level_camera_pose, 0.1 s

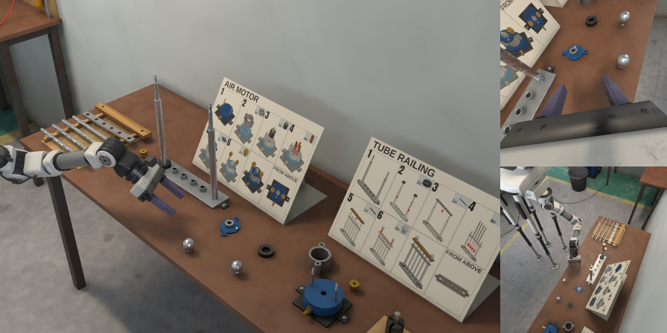R -214 1044 1289, 74 64 -18, -23 0 -97, 66. Base. Camera 1117, 0 58 81, 100 0 0
R446761572574564482477500403066 B500500500

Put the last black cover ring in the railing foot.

B502507467
